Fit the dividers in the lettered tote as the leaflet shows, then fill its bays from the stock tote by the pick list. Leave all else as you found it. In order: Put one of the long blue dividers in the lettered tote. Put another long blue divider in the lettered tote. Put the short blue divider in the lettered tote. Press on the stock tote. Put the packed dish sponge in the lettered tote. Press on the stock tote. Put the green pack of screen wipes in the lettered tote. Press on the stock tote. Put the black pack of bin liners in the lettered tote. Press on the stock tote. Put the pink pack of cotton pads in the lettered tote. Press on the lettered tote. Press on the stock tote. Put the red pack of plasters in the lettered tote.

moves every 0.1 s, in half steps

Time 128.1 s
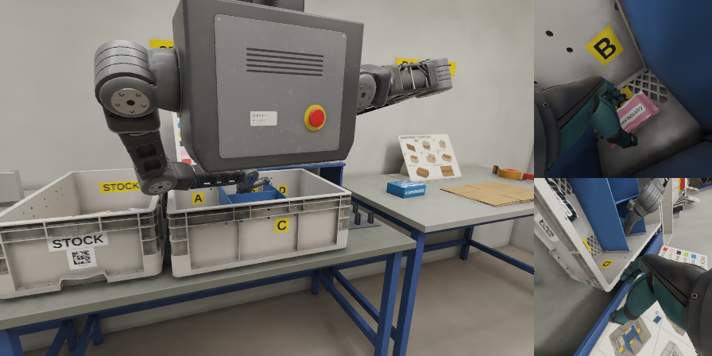C515 R551552557499576564409526467070t515504625i524589625m506590626r490540566e626480470 L482613519506598482531481407076t515498624i521408625m504408625r487408622e425546437

hold
hold
L500484500t500501500i500498500m500497500r500498500
L500466500
L499436501501498499500m500499500
L497410500504498499500m500501500
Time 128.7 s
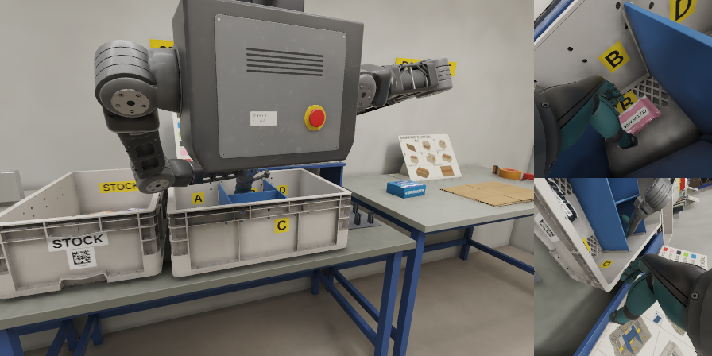C515 R551552557499576564409526467070t515504625i524589625m506590626r490540566e626480470 L482604519507598483532482407079t515499624i521407625m504405625r487406622e423545438

L499392499513500499500e462478507
L497388497523498500500e456480501
L493390496530496499500m500501500e456484496
L487390496531496497500e455486492
L473392496534498497500e449484486
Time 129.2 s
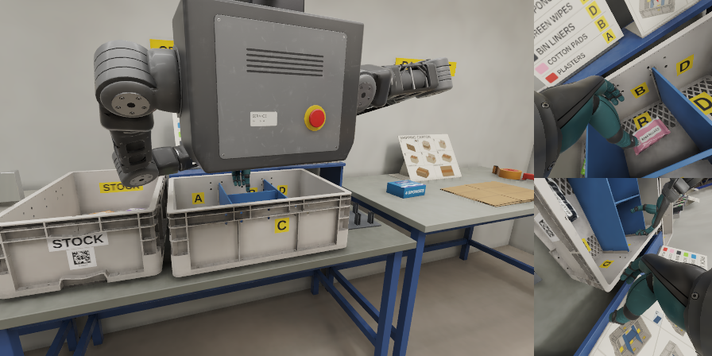C515 R551552557498576564409526467070t515504625i524589625m506590626r490540566e626480470 L480578519508600504533501406078t515499624i521407625m504406625r487406622e412540437

L458398497533498499500e443484480
L439410496531496500500e436482473
L425422499530496501500
L411436499528496506500
L401454497527496507500
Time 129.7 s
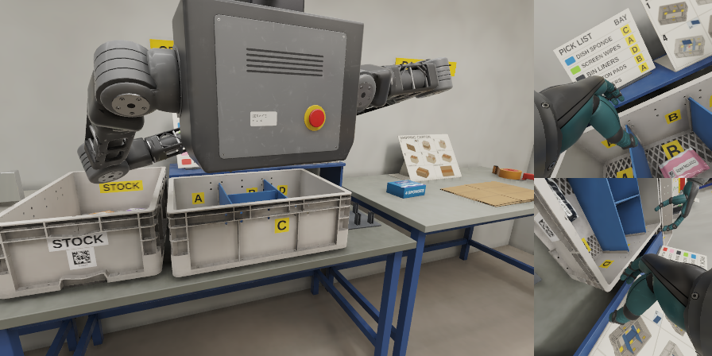C515 R551552557498576564409526467070t515504625i524589625m506590626r490540566e626480470 L461553519506594534535530411078t515499624i521407625m504406625r487406622e396536429

L395472495527496510500e426482435
L391484493525496511500e429480427
L388494493525496511500e436482420
L390500492524496510500e445484417
L390504492516496510500e452480424
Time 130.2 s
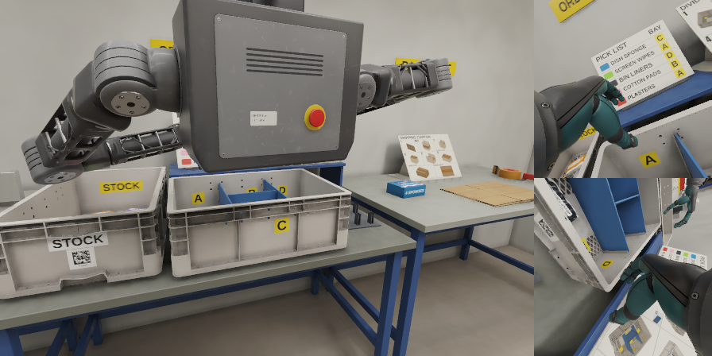C515 R551552557498576565409526467070t515504625i524589625m506590626r490540566e626480470 L435550518497585553535551421078t515499624i521406625m504406625r487406622e378531410

L390502492509496511500e457470435
L388500493503494511500
L388500493499494513500
L390502492496494513500
L391500490496494513500e474462455
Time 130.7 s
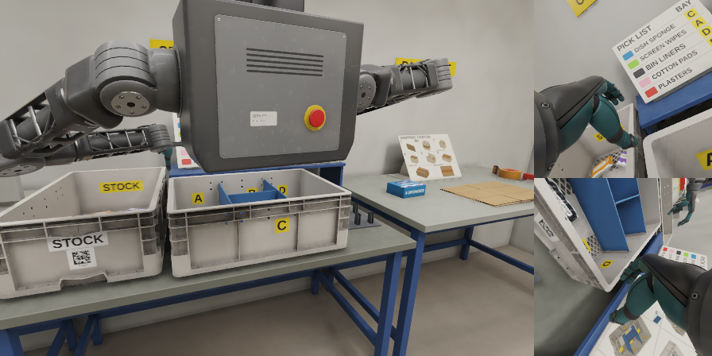C515 R551552557498576564409526467070t515504625i524589625m506590626r490540566e626480470 L405550516486582555532556424078t515499624i521406625m504406625r487406622e369523394

L390500489496494510500e477460458
L388498487493494507500e480460460
L388500487486496503500
L388498487480496500500
L387500486477496497500
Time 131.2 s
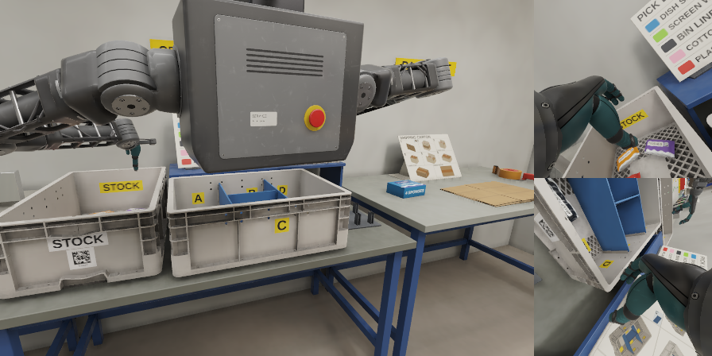C515 R551552557498576564409526467070t515504625i524589625m506590626r490540566e626480470 L373550512479588543533548419078t515499624i521406625m504406625r487406622e364513385

L388502485477496497500
L390510483477496497500
L394522485476496496500e494474500
L397538485477496492500
L402552485479498490500
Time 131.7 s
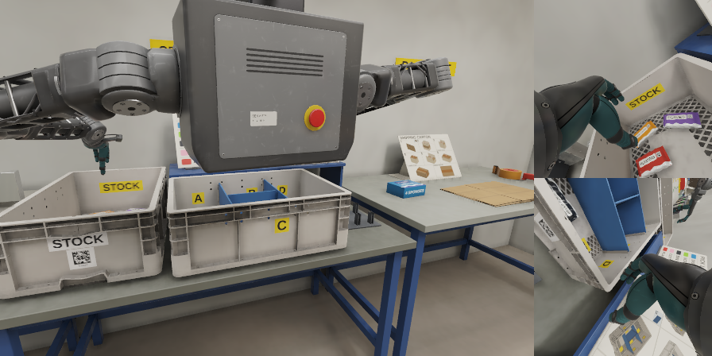C515 R551552557499576565409526467070t515504625i524589625m506590626r490540566e626480470 L347555508482595525537531413078t515499624i521406625m504406625r487406622e362506384

L417570485480498489500
L432584486482498487500
L449598492482498484500
L465606496482498484500
L479610499483498486500
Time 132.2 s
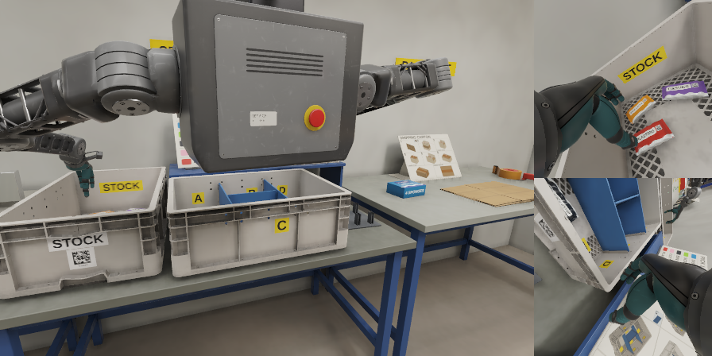C515 R551552557499576565409526467070t515504625i524589625m506590626r490540566e626480470 L330581505496600506542508409078t515499624i521406625m504406625r487406622e364511393

L489612500484498487500e524536558
L496608499489498492500e526538554
L499598501e527540544
L499576499
L500550497
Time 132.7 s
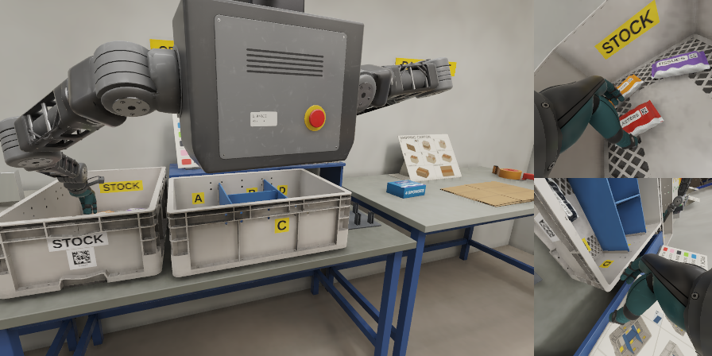C515 R551552557499576564409526467070t515504625i524589625m506590626r490540566e626480470 L329605504501600500543500410078t515499624i521406625m504406625r487406622e371521405

L500522500
hold
hold
hold
L501506501500502500500
L504516501501504501500
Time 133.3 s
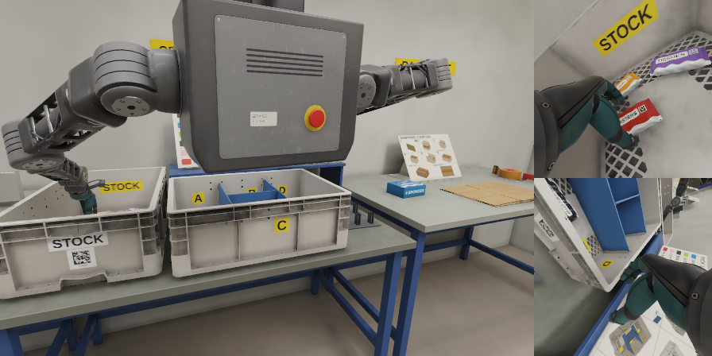C515 R551552557499576564409526467070t515504625i524589625m506590626r490540566e626480470 L329607505500600500542500409078t515499624i521406625m504406625r487406622e372523407

L506532500
L506542500
L503538500500502500500
L501524501
L499512499
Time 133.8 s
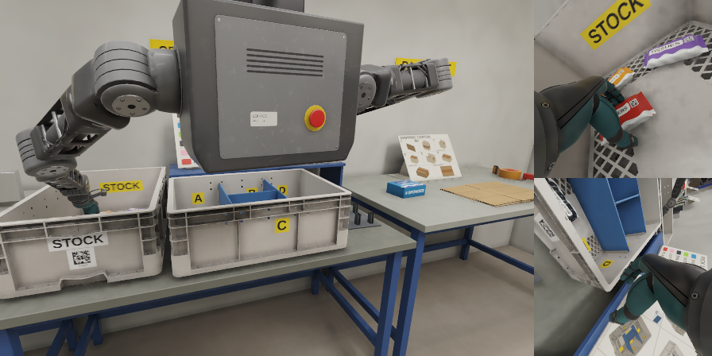C515 R551552557499576565409526467070t515504625i524589625m506590626r490540566e626480470 L330615505500600501540501408078t515499624i521406625m504407625r487406622e376527410

hold
Lm500499501
Lt500492500i500508500m500506501r500505500
Lt500486501i500514501m500513501r500511500
Lt500486500i500513500r500511500
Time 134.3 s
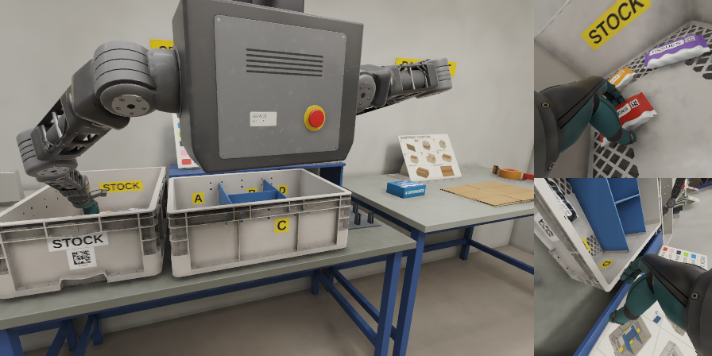C515 R551552557498576565409526467070t515504625i524589625m506590626r490540566e626480470 L330615505499600502540502408059t515490625i521417626m504414625r487414622e376527410

Lt500489500i500512500m500512500r500512500
Lt500500499i500501500m500501500r500507500
L503506497t500494500i500503500m500502500r500506500
Lt501487498i500506499m500503499r500504500
Lt501485498i500508499m500504499
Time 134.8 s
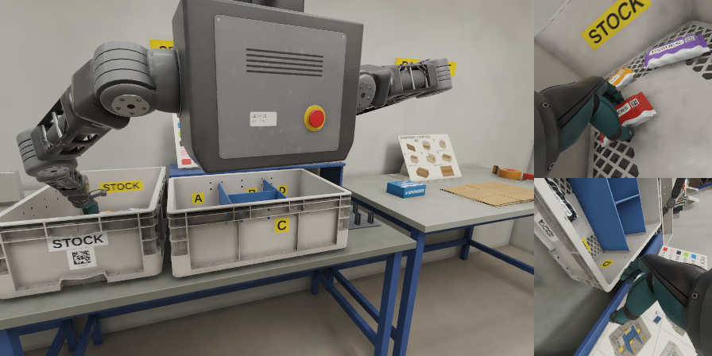C515 R551552557498576564409526467070t515504625i524589625m506590626r490540566e626480470 L330615505500600501540501408042t515481624i521425625m504422625r487425622e376527410

L503504497t501486498i500508499m500505499r500504500
L503494497t500490499i500508499m500505500r500505500
L501478496t500492499i500508499m500505500r500505500
L499452499t500492499i499507499m500505500r500505500
L497438503t500495499i500505500r500505499
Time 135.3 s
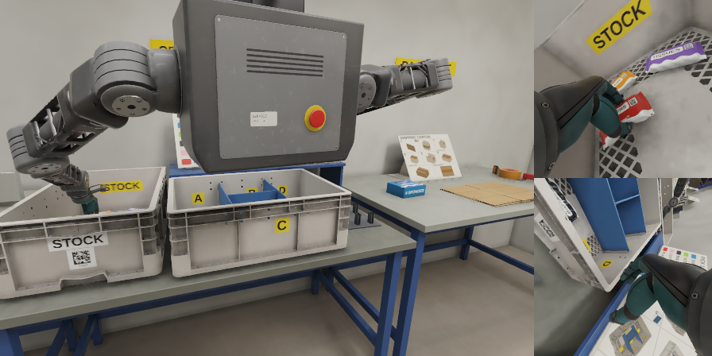C515 R551552557499576564409526467070t515504625i524589625m506590626r490540566e626480470 L330611505500600501540501408029t516473623i521431624m504427625r487429622e373525407

L499444501t500497500i500503500
L500462500t499499500i500502500r500504499
L501482499t499500500
Li500501500m500501500r500503500
Lt500499500
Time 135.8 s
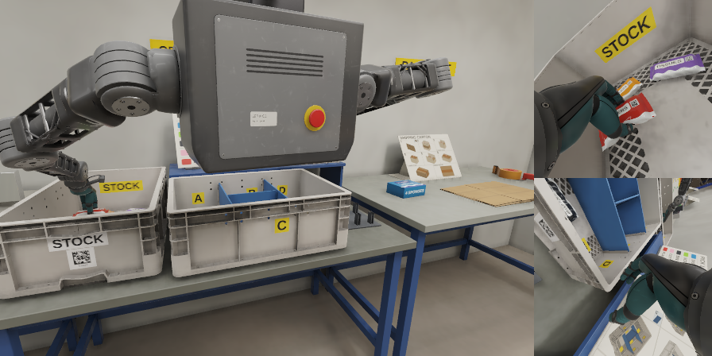C515 R551552557499576564409526467070t515504625i524589625m506590626r490540566e626480470 L330602505500600501540501408032t516476624i521431625m504429625r487433622e370521404

Lt500499500i500501500
L500498500i500501500
L499484501t499498500e494486497
L499466501500498500500t499498500i500501500
L499438501499498499500
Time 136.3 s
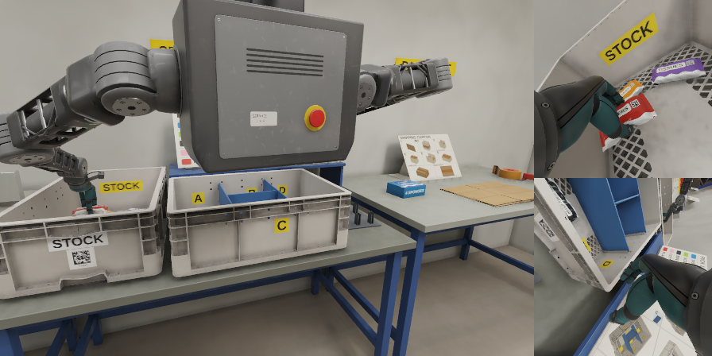C515 R551552557499576565409526467070t515504625i524589625m506590626r490540566e626480470 L330599505500600501541501409034t516479625i521430625m504429625r487434622e369519403

L501414501497498497500
L504396504497498497500
L511392508497496497500
L527394513497496497500e486456492
L541400518496498499500
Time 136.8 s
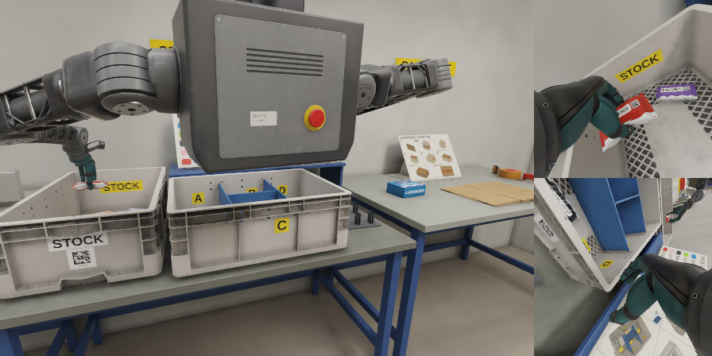C515 R551552557498576564409526467070t515504625i524589625m506590626r490540566e626480470 L334571507502600498543498410034t515479625i521430626m504429625r487434622e364509398

L555410524496498499500
L568422528497498497500
L582434531497496497500
L592446530496496499500
L600460527496498499500e506488528
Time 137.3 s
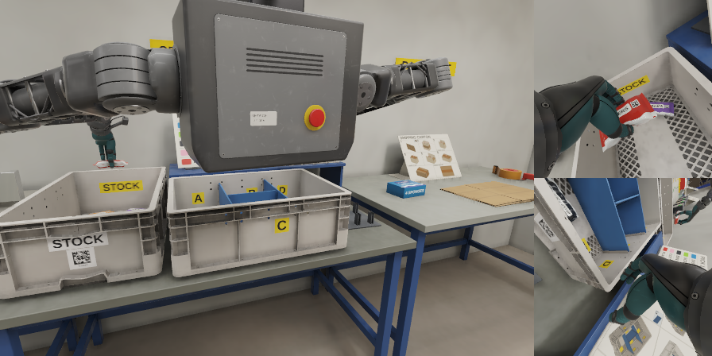C515 R551552557499576564409526467070t515504625i524589625m506590626r490540566e626480470 L355553514503600496546495411034t515479625i521430626m504429625r487434622e364503402

L605472522497498497500e506486528
L608484514497498497500
L609492507496498499500
L610496500496496499500t500498500
L612498493497496497500
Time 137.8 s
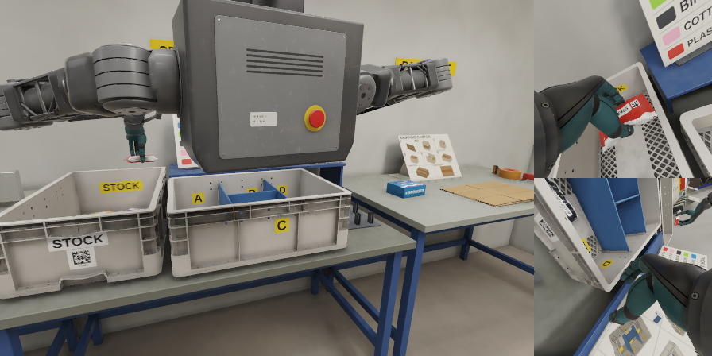C515 R551552557499576564409526467070t515504625i524589625m506590626r490540566e626480470 L380549516505600493548492413035t515479625i521430626m504429625r487434622e366502409

L609500481497498497500
L606500473496498499500
L603500464494498497500e509498520
L602500457494498497500
L597502447497496497500
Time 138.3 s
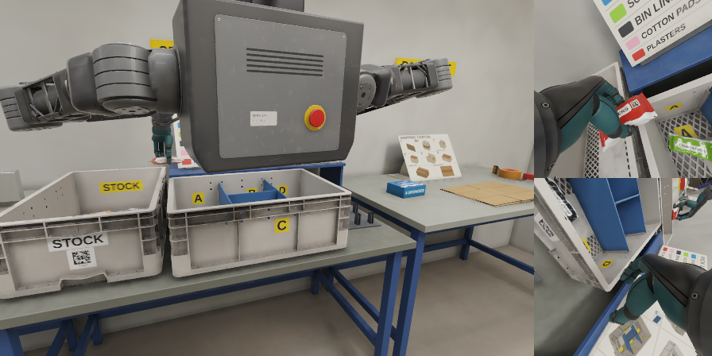C515 R551552557499576565409526467070t515504625i524589625m506590626r490540566e626480470 L411549507507599490550488414035t516480625i521430626m504429625r487434622e368503413

L595508442497496497500
L589514436496498499500
L583522433496498499500e507512510
L575536431496498499500e507516507
L568548429496498499500
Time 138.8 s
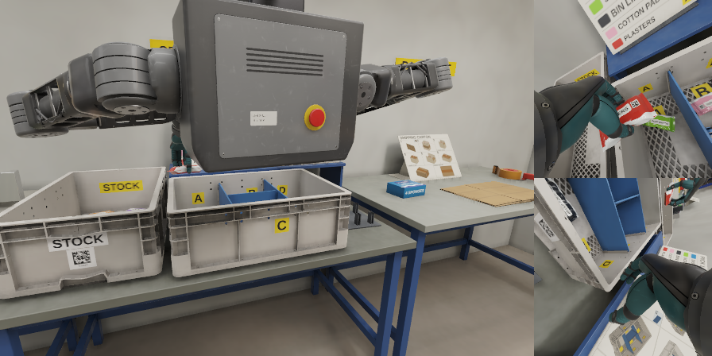C515 R551552557499576564409526467070t515504625i524589625m506590626r490540566e626480470 L433556489509599488552485416035t516480625i521430626m504429625r487434622e370506416

L561564433496498499500
L551574441496496499500
L538588450494496497500
L530596462e513544493
L518604473e513540493
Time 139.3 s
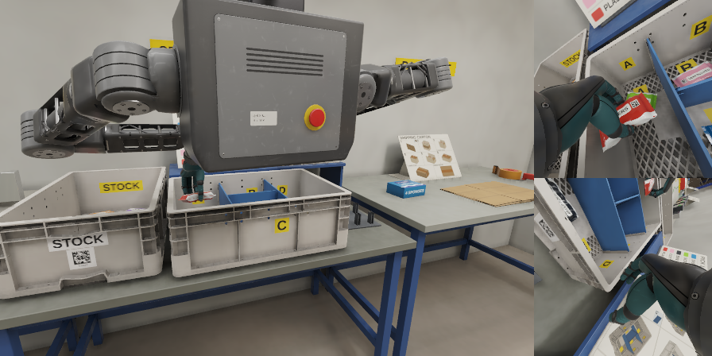C515 R551552557499576564409526467070t515504625i524589625m506590626r490540566e626480470 L444578476510598485554482418035t516480625i521430626m504429625r487434622e374518415

L510608484499498499500e516542493
L504610493e517544491
L503608497e518542493
L501600499e518536496
L499586499
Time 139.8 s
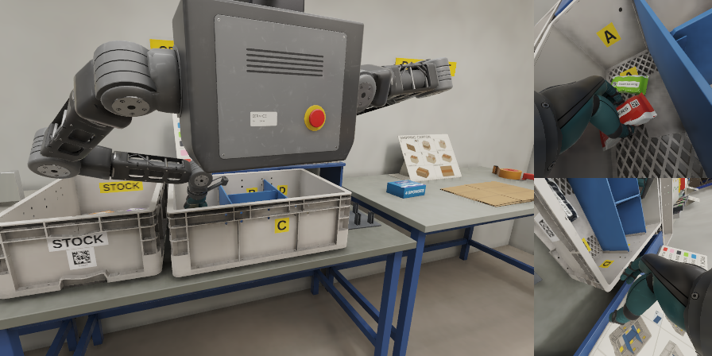C515 R551552557499576564409526467070t515504625i524589625m506590626r490540566e626480470 L445606474511598484555481418035t516480625i521430626m504429625r487434622e378529414

L500562500
L500538500
L500518500t499502500i500495501m500495501r500495501
Lt499511500i500486501m500486501r500483501
Lt499517499i500480499m500482500r500477500
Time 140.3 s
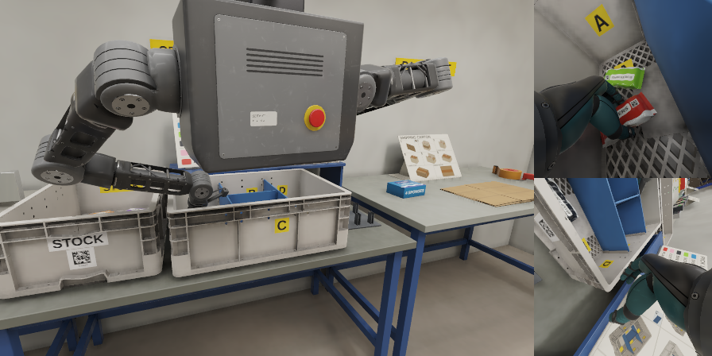C515 R551552557499576564409526467070t515504625i524589625m506590626r490540566e626480470 L445613474511598484555481418051t515486625i521421627m504420626r487422623e380533413

Lt500515499i500484499m500486499
L499500501r500490499
Lt500503500m500497500
hold
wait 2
L500486500t500502500i500498500m500498500r500498500
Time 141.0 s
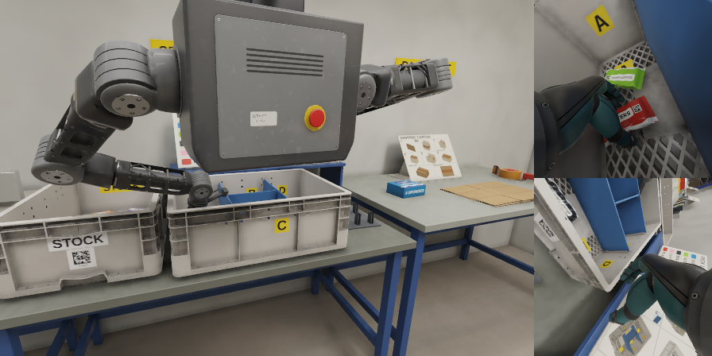C515 R551552557499576564409526467070t515504625i524589625m506590626r490540566e626480470 L445613475511598484555481418075t515498624i521409626m504408625r487408622e380532413

L500466500
L500438500e484474504
L500414500e482464507
L499396501e480460506
L499392501e483460506
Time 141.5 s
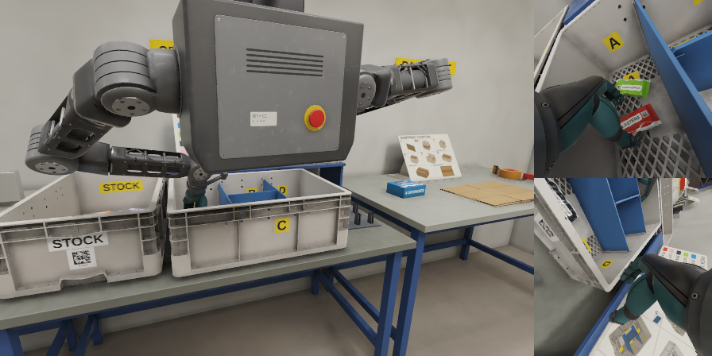C515 R551552557498576564409526467070t515504625i524589625m506590626r490540566e626480470 L445595474511598485555481418078t515500624i521407626m504407625r487407622e376526414

L500390500504500501500e484460507
L501390501510500504500e486460509
L500390503516500507500e487460510
L496392507520500508500
L489398523523500508500
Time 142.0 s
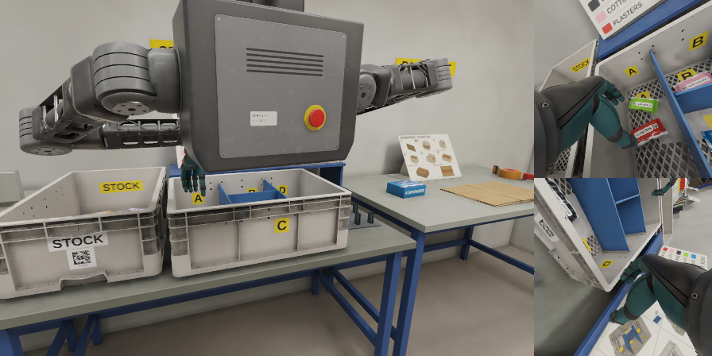C515 R551552557498576564409526467070t515504625i524589625m506590626r490540566e626480470 L444566475507600496555493417078t515500624i521407626m504407625r487407622e373515415

L482406538524500510500
L473428558523500508500
L469454568521500507500e494470506
L472478559517498506500e496480504
L480490540510498504500e500494503
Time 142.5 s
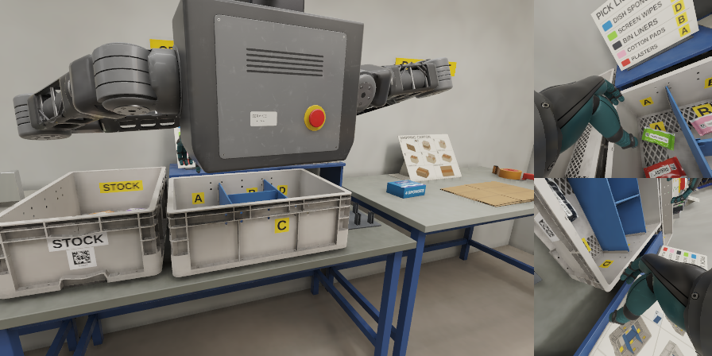C515 R551552557499576564409526467070t515504625i524589625m506590626r490540566e626480470 L438550490500599515556513418078t515500624i521407626m504407625r487406622e371508417

L492498520506500503500e500502500
hold
hold
hold
hold
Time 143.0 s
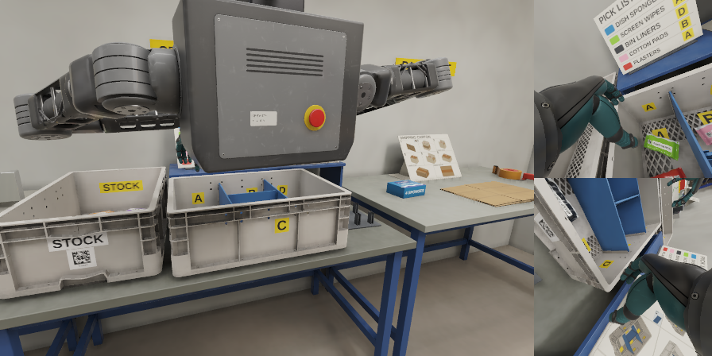C515 R551552557499576564409526467070t515504625i524589625m506590626r490540566e626480470 L436550492499598517555515418078t515500624i521407626m504407625r487406622e371508417

hold
hold
hold
hold
hold
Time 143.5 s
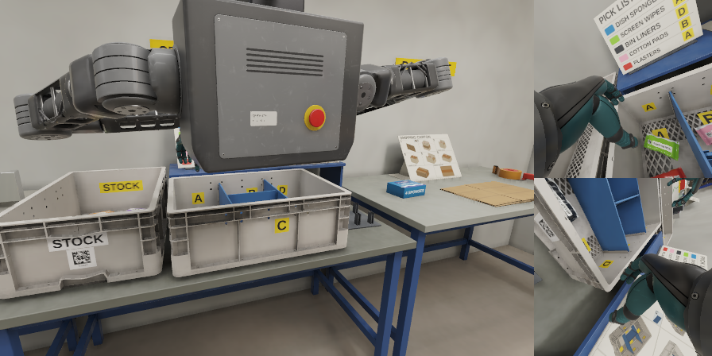C515 R551552557499576564409526467070t515504625i524589625m506590626r490540566e626480470 L436550492499598517555515418078t515500624i521407626m504407625r487406622e371508417

done
